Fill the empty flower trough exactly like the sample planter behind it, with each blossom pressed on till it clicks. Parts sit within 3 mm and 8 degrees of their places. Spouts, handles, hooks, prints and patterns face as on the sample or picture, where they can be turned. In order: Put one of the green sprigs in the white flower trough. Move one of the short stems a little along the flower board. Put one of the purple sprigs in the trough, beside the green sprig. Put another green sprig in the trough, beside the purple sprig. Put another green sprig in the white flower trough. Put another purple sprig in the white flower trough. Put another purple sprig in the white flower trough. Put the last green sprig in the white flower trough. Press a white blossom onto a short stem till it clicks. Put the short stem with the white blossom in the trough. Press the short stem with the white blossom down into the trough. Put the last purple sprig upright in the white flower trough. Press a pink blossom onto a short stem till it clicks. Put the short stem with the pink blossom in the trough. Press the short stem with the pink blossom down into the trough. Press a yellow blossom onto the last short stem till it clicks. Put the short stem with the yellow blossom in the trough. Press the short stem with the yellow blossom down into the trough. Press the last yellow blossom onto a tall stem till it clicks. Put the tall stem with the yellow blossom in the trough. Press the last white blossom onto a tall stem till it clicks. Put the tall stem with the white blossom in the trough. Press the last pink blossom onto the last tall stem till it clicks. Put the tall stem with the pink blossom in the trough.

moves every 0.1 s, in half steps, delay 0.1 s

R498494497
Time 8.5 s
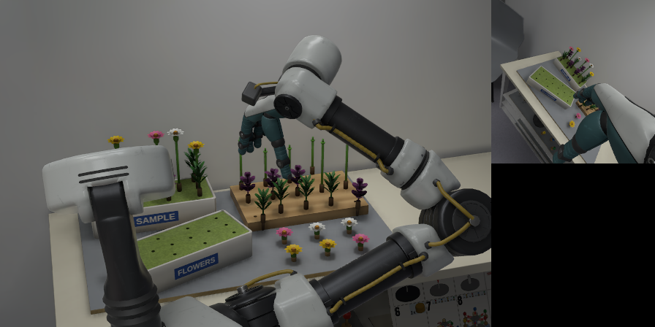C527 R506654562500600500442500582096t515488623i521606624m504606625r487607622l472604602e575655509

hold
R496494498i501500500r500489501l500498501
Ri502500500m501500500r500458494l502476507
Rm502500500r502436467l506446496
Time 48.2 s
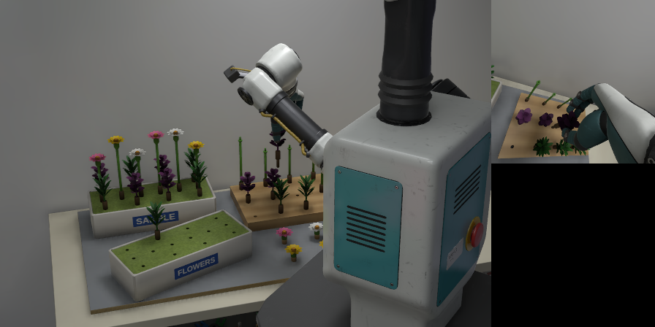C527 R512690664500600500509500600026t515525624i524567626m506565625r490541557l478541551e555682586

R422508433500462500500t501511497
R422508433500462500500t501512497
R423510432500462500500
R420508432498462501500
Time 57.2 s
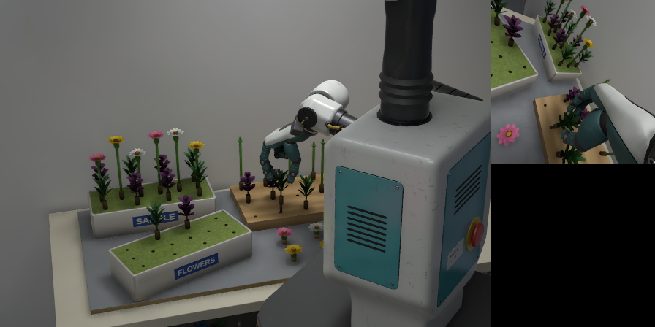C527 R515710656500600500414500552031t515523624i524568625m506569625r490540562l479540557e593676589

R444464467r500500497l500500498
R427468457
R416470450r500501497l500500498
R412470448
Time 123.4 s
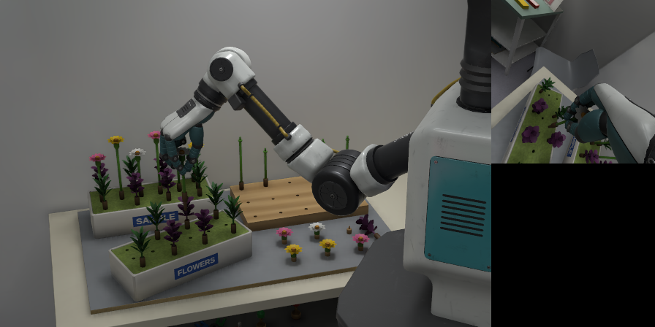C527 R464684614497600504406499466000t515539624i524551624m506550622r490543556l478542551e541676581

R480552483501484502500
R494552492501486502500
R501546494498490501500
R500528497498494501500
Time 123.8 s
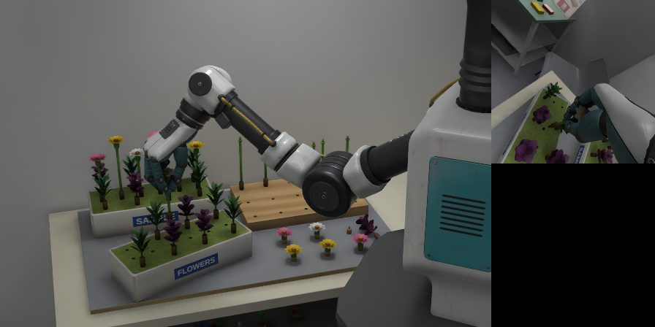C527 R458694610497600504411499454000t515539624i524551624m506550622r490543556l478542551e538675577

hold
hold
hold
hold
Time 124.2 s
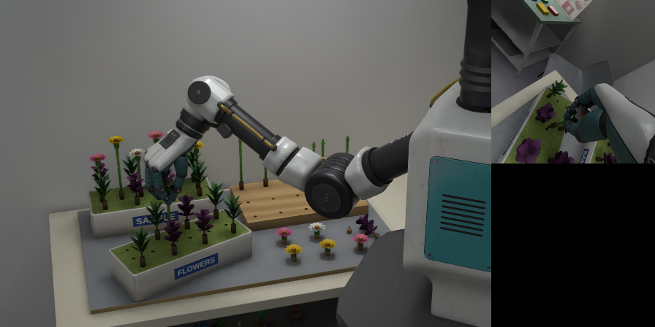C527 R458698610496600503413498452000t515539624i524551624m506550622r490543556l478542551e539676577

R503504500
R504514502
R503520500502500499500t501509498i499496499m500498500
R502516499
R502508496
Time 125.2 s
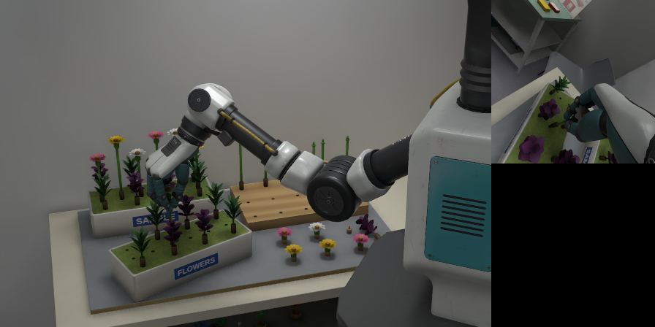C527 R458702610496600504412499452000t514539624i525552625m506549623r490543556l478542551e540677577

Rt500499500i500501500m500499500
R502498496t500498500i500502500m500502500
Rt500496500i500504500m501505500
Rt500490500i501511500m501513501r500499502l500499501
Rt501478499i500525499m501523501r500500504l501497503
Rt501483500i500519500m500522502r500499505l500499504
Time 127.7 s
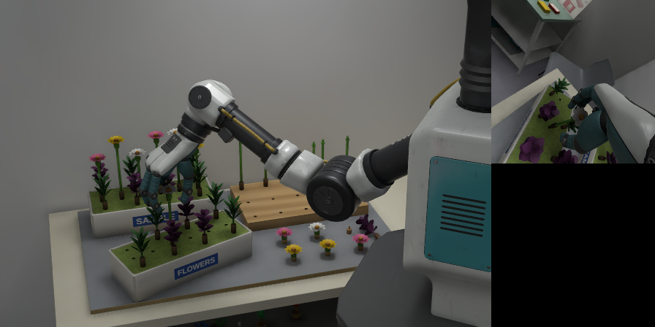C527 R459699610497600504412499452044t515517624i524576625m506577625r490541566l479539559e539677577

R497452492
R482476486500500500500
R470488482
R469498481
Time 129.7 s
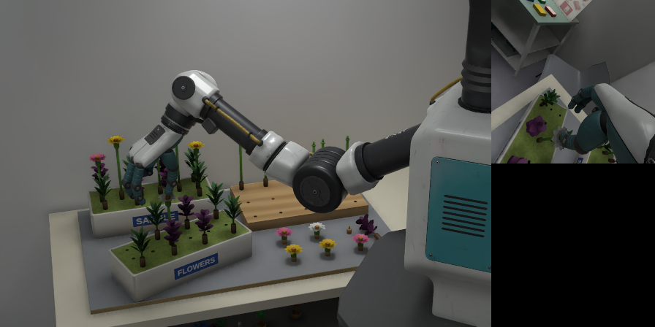C527 R451694606496600504412499452044t515517624i524576625m506577625r490541566l479539559e533671574

hold
R502500496
R502492496t500501501
hold
hold
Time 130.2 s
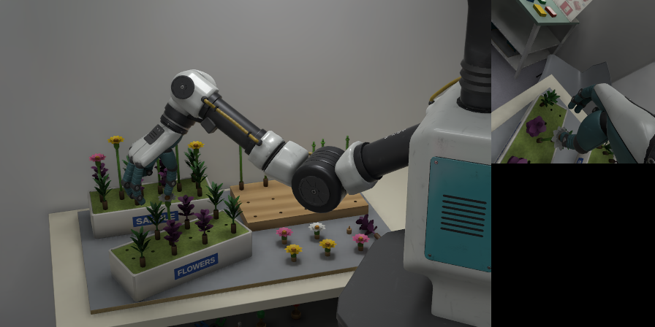C527 R451694606497600504412499452044t515518625i524576625m506577625r490541566l479539559e533671574

Rt500500499
R502494496t500499499
hold
Rt500499500
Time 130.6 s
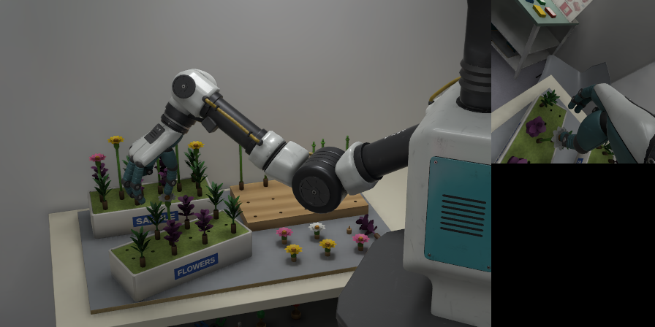C527 R451693606496600504412499452044t515518624i524576625m506577625r490541566l479539559e533671574

R497498500
R497500500
R499502498
R502502496
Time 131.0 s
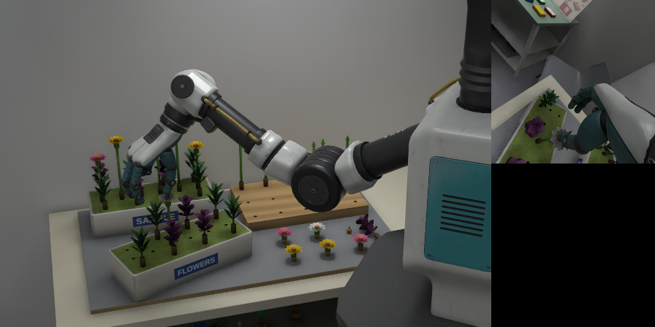C527 R451694606496600504412499452044t515517624i524576625m506577625r490541566l479539559e533671575

R505500496
R505498496
R503494498
R502492496
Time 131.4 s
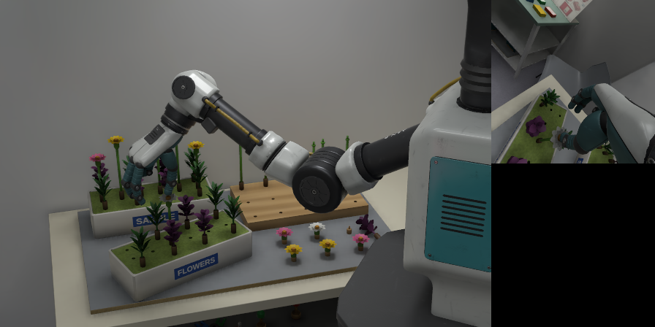C527 R451694606496600504412499452044t515517624i524576625m506577625r490541566l479539559e533671574

hold
hold
hold
R500484497
R500474497
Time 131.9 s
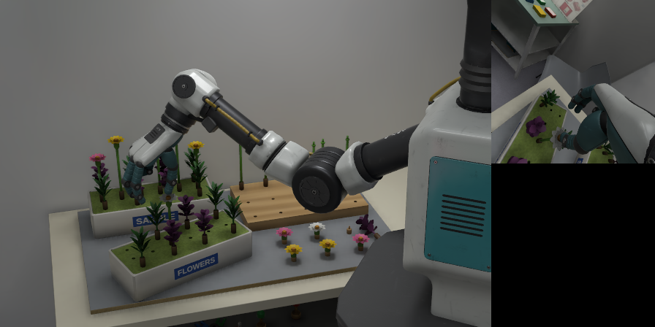C527 R451693606496600504412499452044t515517624i524576625m506577625r490541566l479539559e533671574

R500470497
R500474497
hold
hold
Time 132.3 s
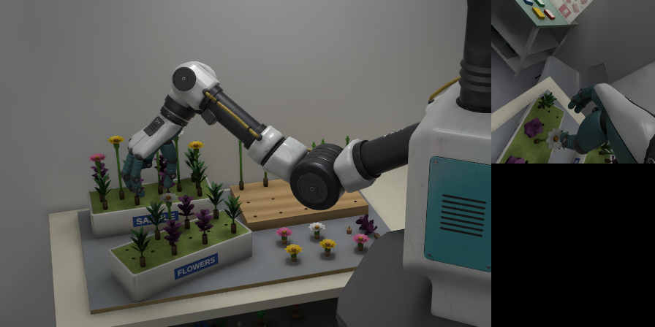C527 R451689606496600504412498452044t515517624i524576625m506577625r490541566l479539559e532670575

hold
hold
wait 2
B502496495
B507486481
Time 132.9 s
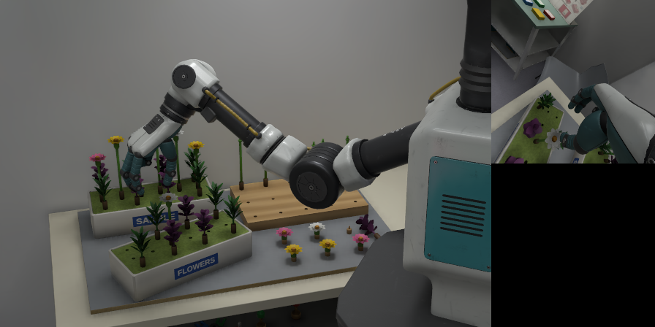C527 R451688606496600504412499452044t515517624i524576625m506577625r490541566l479539559e532669575

B514473463
B518464451
B519464451
R504498505 B515471461
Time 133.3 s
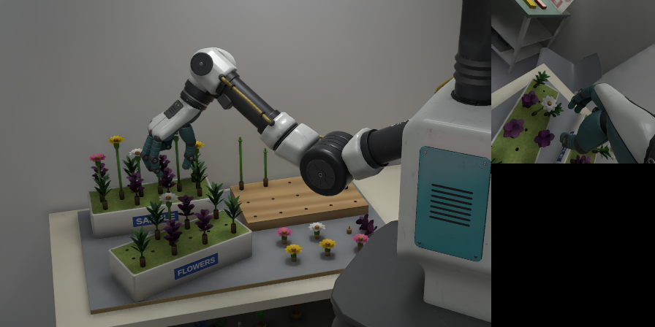C527 R462688628497600505408499460044t515517624i524576625m506577625r490541566l479539559e539669590

B508485479
hold
hold
hold
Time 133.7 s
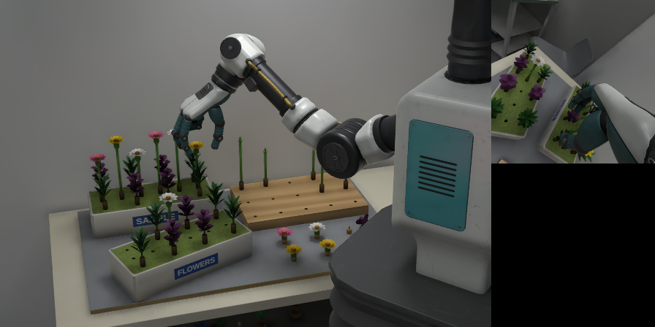C527 R473689647497600504405498468044t515517624i524576625m506577625r490541566l479539559e546670601

hold
hold
hold
hold
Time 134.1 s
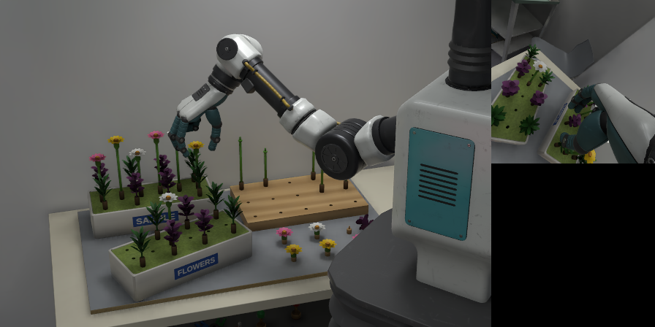C527 R472688645497600504406499467044t515517624i524576625m506577625r490541566l479539559e546669601

hold
hold
hold
R507486500t500501500
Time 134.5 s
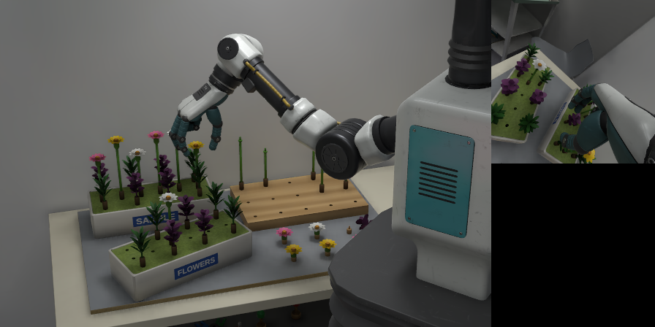C527 R472688645497600504406499467044t515517624i524576625m506577625r490541566l479539559e546669601

R518478501498498501500t500506500i500498500m500498500r500500498l500500499
R538486502494496502500t500502500r500500499l500500501
R557506500492496503500t500504500l500501500
R578520502490494503500t500498500r500500501l500500501
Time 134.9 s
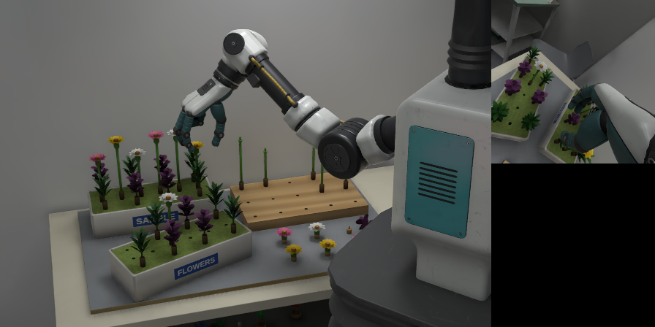C527 R475686646496600503406497466039t515521624i524575625m506575625r490541565l479539559e548670603

R594530503488492504500
R604536506486490505500t500498500
R608542505484488505500
R608542505484486505500
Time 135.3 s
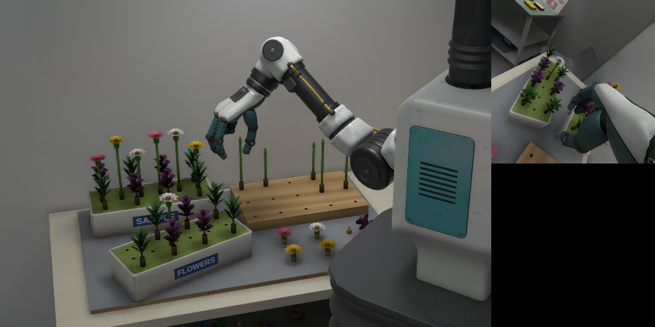C527 R493692647493600495408492462040t515519624i524574625m506575625r490540566l479539560e567680609

R607542504482486506500
R607542504482488506500
R605542505482488506500
R606542506482486506500
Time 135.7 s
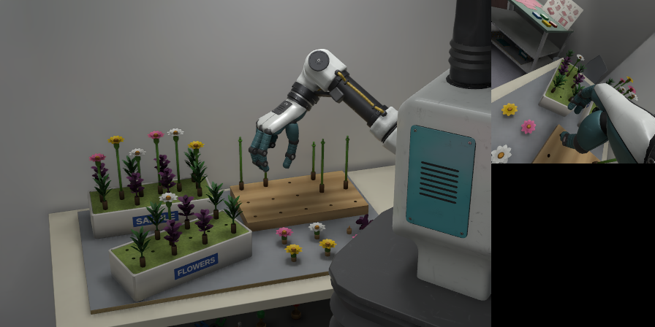C527 R515701648491598482412483455040t515519624i524574625m506575625r490540566l479539560e594682617

R606542506481486504500
R604540506482488506500
R604542503482488506500
R605544505484490505500
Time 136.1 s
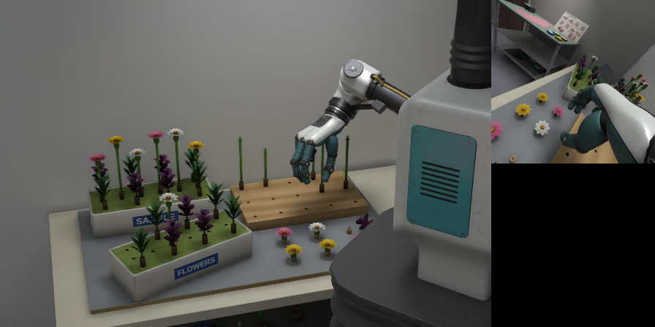C527 R537710649489595469418474449040t515519624i524574625m506575625r490540566l479539560e614676621

R600544504485490503500
R587542503488492504500
R568540502492494503500
R543536501494494502500
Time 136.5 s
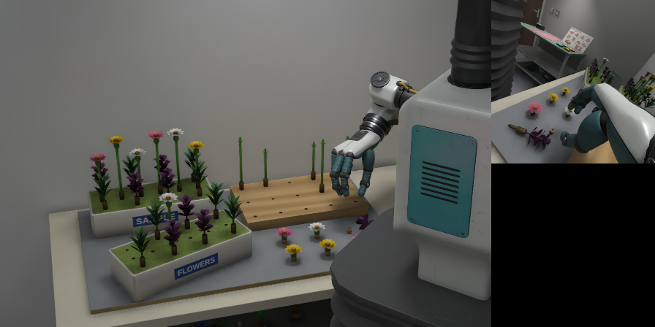C527 R557720650488590459422466447040t515519624i524574625m506575625r490540566l479539560e624671621

R520530497
R503516498
R500504497
hold
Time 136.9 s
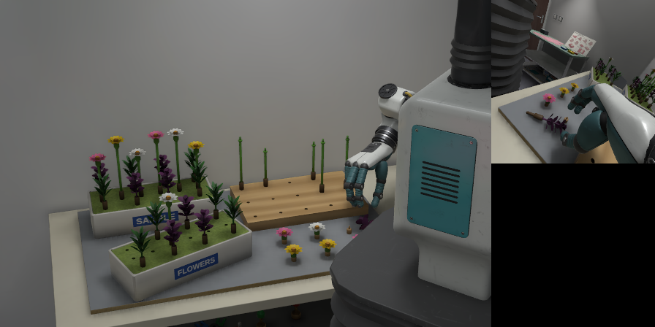C527 R563727650488589456424463446040t515519624i524574625m506575625r490540566l479539560e623673620

hold
R497512490
R496530481499500498500
R495536476
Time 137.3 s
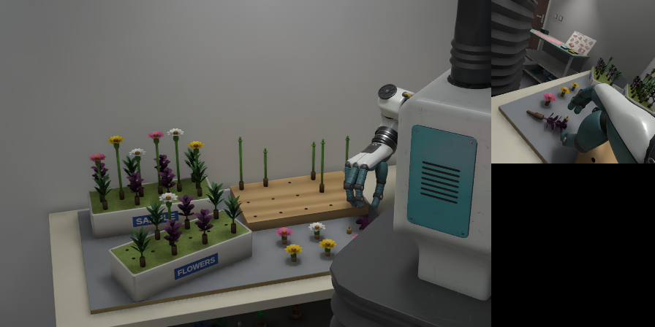C527 R563728649488589456424463446040t515519624i524574625m506575625r490540566l479539560e623673620

R495530479
R497522482
R498516487
R500506493
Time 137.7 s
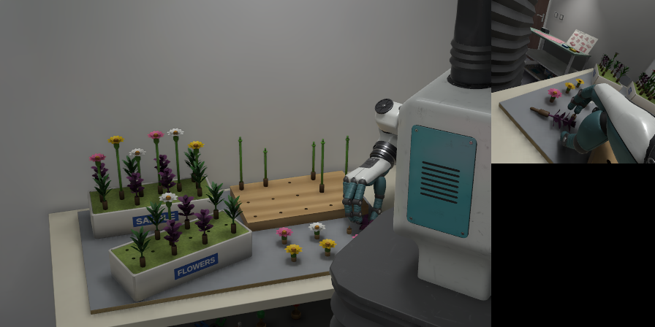C527 R562735645489589455424463447040t515519624i524574625m506575625r490540566l479539560e622677617

hold
hold
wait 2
R499498498
hold
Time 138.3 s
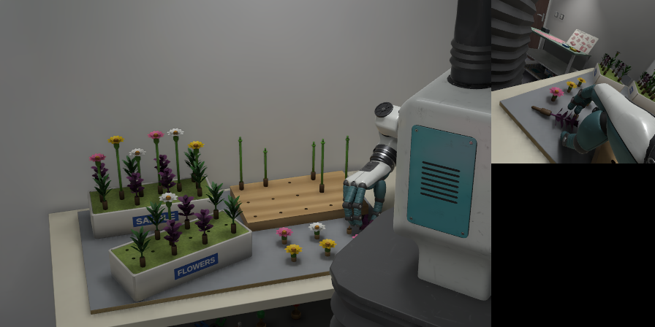C527 R562736645489589455424464446040t515519624i524574625m506575625r490540566l479539560e621678617

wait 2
Rt499505500i500496500m500496500
hold
Ri500496500m500496500
Rt500501500i500496500m500496500
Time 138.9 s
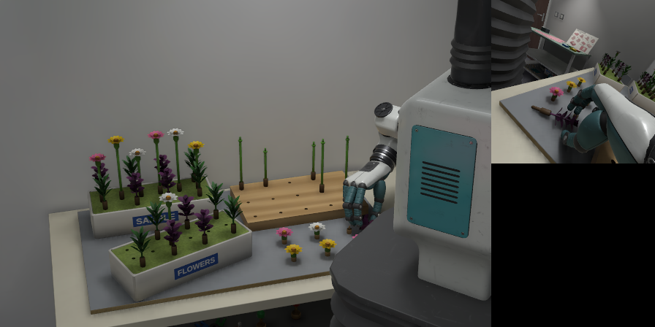C527 R562736645489589456424464446034t515522624i524571625m506572625r490540566l479539560e621678617

Rt500499500i500496500m500501500
Rt501505499i500499499m500499499r500500499l500500499
Rt501511498i499498499m500497499r500500497l501500497
Rt502516497i499495499m500494499
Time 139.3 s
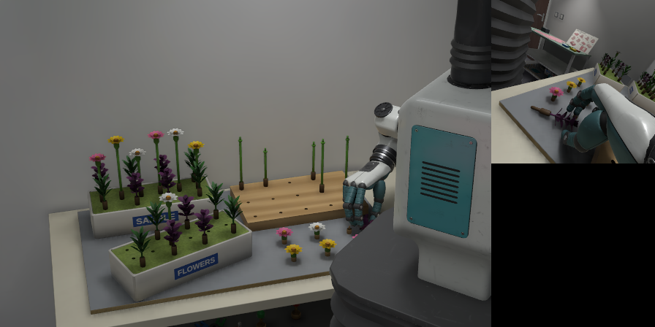C527 R562736645489589455424464447033t515522624i524569625m506571625r490540566l479539560e621678617

Rt501513497i499494499m500494498r500500497
R499496498i499492499m500492498r500500497l501500497
R499490498t500512497i499492498
R499478498r500500497
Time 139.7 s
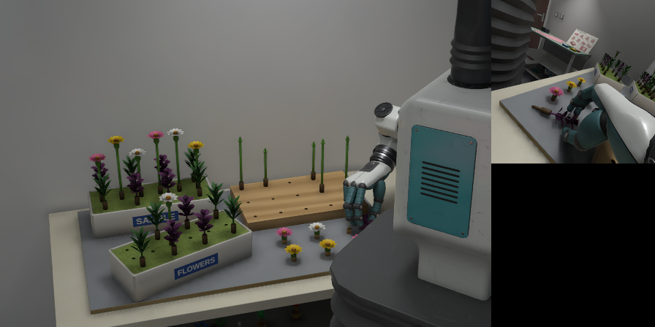C527 R562736645489589455424464446028t515526624i524569625m506570625r490540562l479539557e621678617

R500464497r500500497l500500498
R500452497
R500444497r500501497l500501498
R500442497
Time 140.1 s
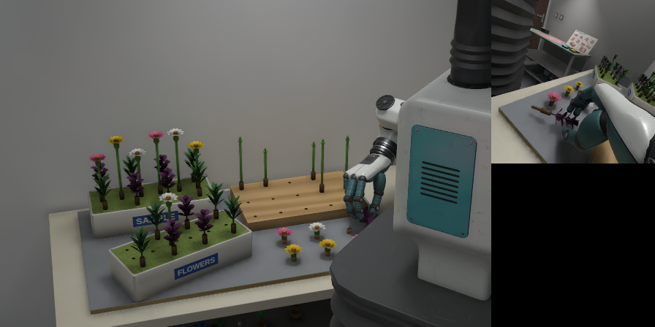C527 R562730645489589456424464446027t515527624i523568625m506569625r491540559l479539554e625675618

R499446498
R499456498m500494498r499501499l500501499
R499470498
hold
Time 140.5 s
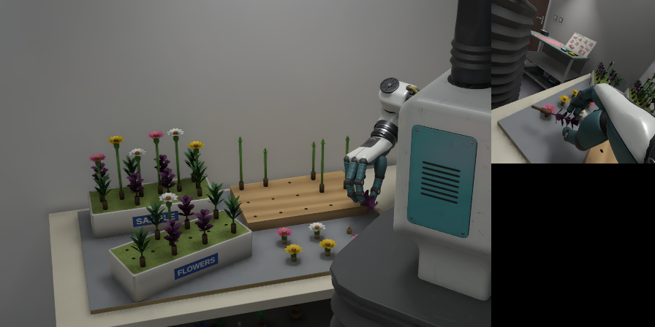C527 R562720645489589456424464446026t515527624i523568625m506569625r490541557l479540552e630669620

Ri500494499r500501499l500501499
hold
hold
R499484498505500504500
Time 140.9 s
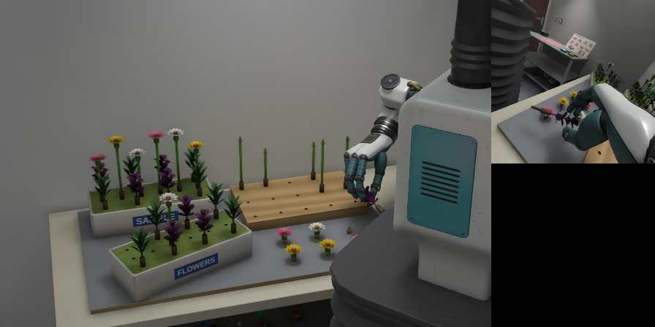C527 R562719645489589455424464446026t515527624i524567625m507568624r490542556l478541551e631668621

R495472496510500507500
R483468497518500511500
R470472500523500515500
R460476502529500516500
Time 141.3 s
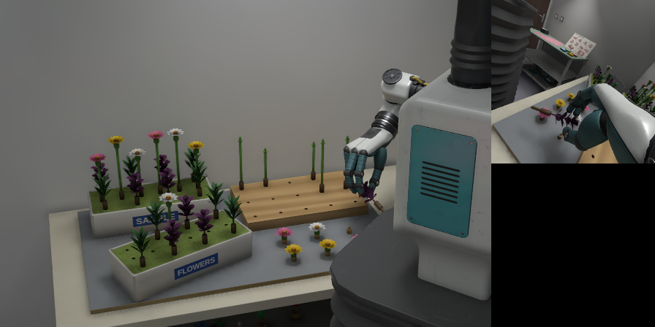C527 R560715645485591462425464444026t515527624i524567625m507568624r490542556l478542551e634664622

R454482504530500518500
R455486503531500519500
R456488505533500521500
R458488504534500520500
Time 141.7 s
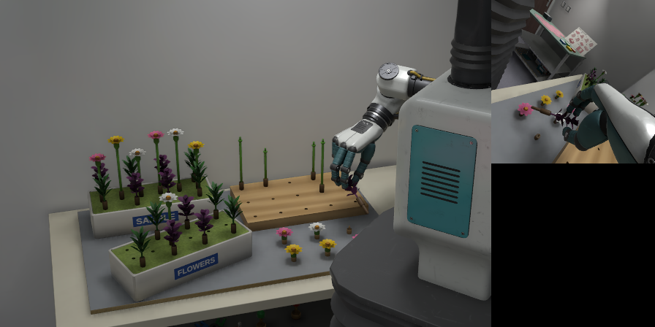C527 R551712647473595481430468437026t515527624i524567625m507568624r490542556l478542551e637660622

R460490502533500518500
R461492501531500519500
R462494503531500519500
R461492504533500521500
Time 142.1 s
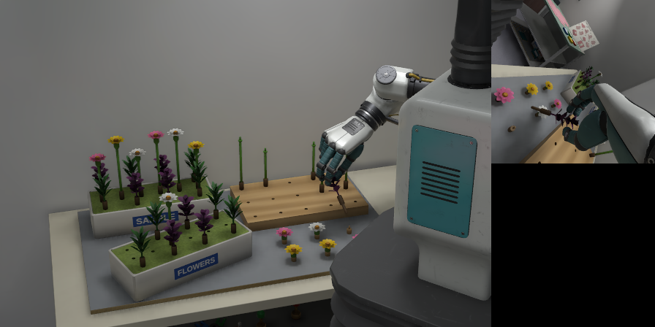C527 R542710649461592503434474430026t515527624i524567625m507568624r490542556l478542551e639659622

R460492502533500521500
R460494502533500521500
R458494504531500519500
R458492504533500518500
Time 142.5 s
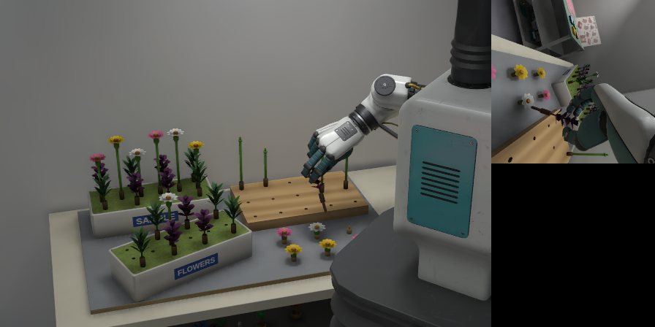C527 R534709651448582523437482425026t515527624i524567625m507568624r490542556l478542551e640661620

R455492503534500520500
R454494504533500521500
R450496507531500519500
R455502506529500516500
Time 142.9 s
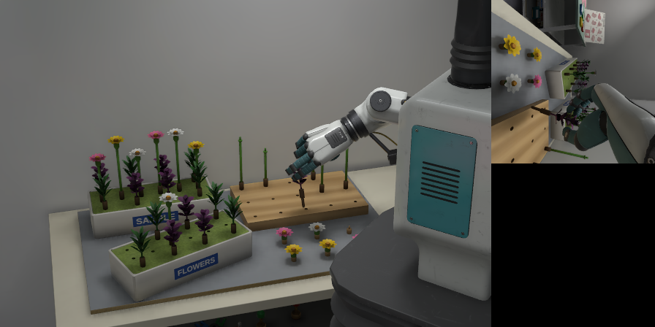C527 R525707653438567541439491421026t515527624i524567625m507568624r490542556l478542551e637672615

R461512504524500512500
R476518501517502510500
R492520499511502509500
R500512497506500505500
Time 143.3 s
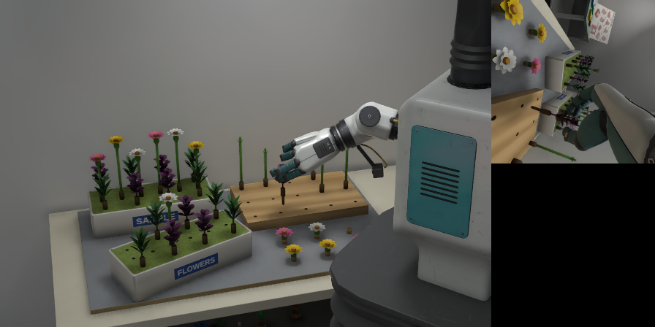C527 R517709655432553551439499421026t515527624i524567625m507568624r490542556l478542551e629683607

hold
hold
R493508500
R490518503
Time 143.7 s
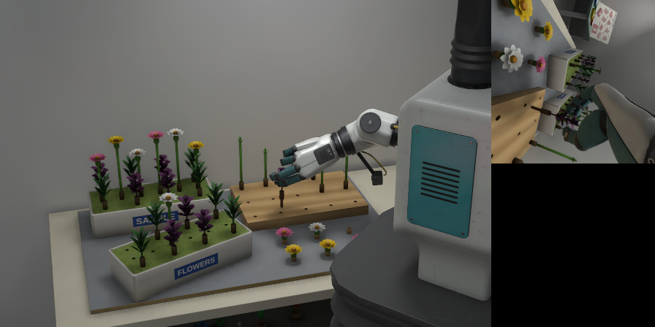C527 R517711655431550553439500421026t515527624i524567625m507568624r490542556l478542551e630684606

R491522501
R496520498
hold
R502506496t503512498m499493498r500501500
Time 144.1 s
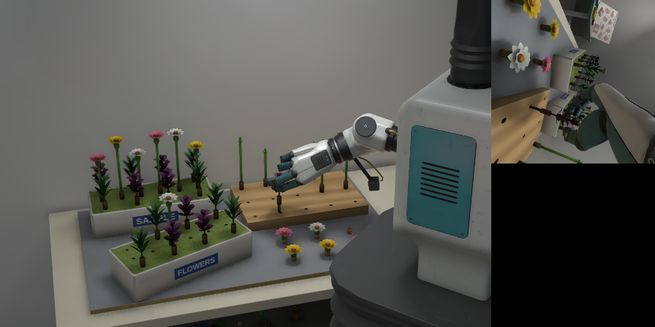C527 R515714655431550553439500421025t514527623i524567625m507568624r490542556l478542551e627687604

hold
hold
hold
R499496498
